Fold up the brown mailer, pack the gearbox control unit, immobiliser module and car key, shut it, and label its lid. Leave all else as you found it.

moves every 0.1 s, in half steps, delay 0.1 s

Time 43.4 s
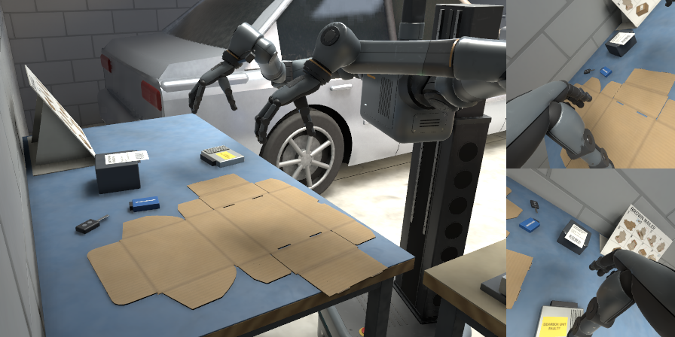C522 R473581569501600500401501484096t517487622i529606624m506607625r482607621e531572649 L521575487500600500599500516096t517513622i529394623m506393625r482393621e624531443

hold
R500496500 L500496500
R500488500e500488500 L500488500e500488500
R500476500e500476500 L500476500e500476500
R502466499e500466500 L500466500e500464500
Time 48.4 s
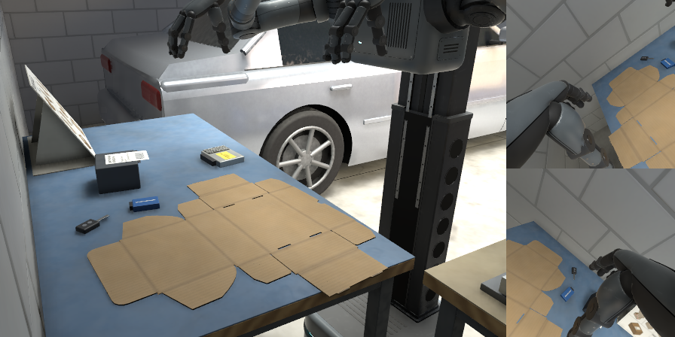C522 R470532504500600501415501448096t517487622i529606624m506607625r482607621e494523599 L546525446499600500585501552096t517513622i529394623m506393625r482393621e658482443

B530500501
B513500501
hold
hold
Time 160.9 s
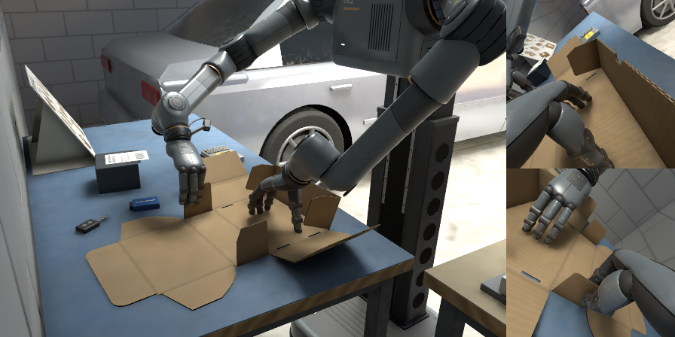C522 R465613482496599488544491410001t517535624i524552625m506554626r487553621e491544582 L517621473496600502562504422096t517513622i529394623m506395625r482393621e589515425

Rt503522491i499491495m500493496
Rt503522492i499490495m500492497 Lm500491499
hold
Rm500491496 Lm500490499
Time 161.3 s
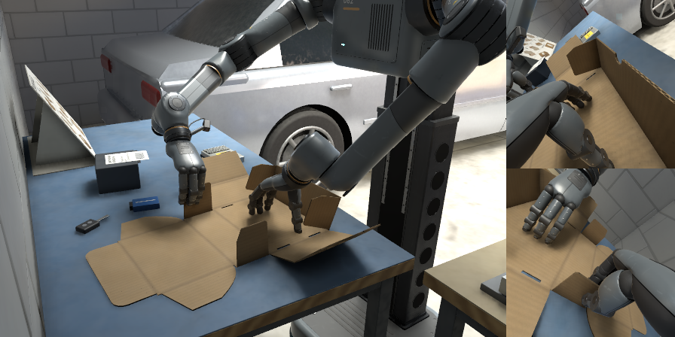C522 R465613482496599488544491410000t517537623i524551624m506553625r487549621e491544582 L517621473496600502562504422096t517513622i529394623m506394625r482393621e589515425

Rt503520492i499488495 Lt500499500
R493504498 Lt499500500
R491504499 Lt500499500
R491504499
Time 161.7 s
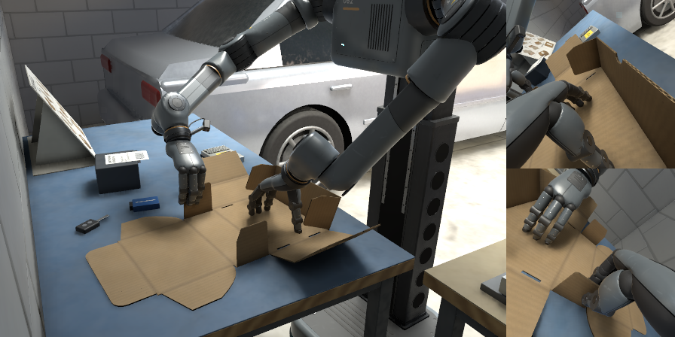C522 R465613482496599488544491411000t517538623i524551625m506553625r487549622e491544582 L517621473497600502563503422096t517513622i529394623m506391624r482393621e588514425

Lm500494500
Lm500495500
Lm500496501
Lt500498501
Lt500497501
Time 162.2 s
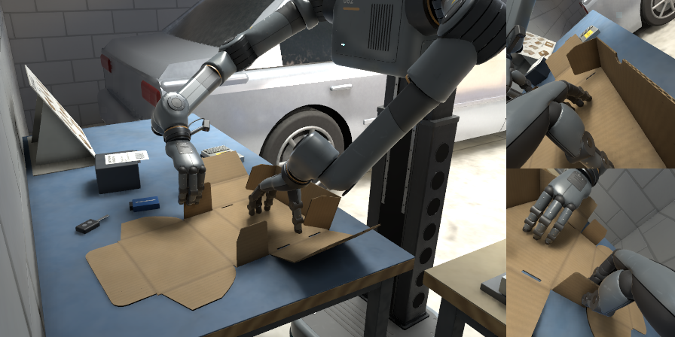C522 R465613482496599488544491411000t517538623i524551625m506553625r487548621e491544582 L517621473497600502563503422096t517514621i529394623m506391624r482393621e588514426

Rt504520492i499489495r500505501 Lm500497501
Rr500504500 Lt501496501
Rr500505501
Rr499507502 Lt501495501m500498501
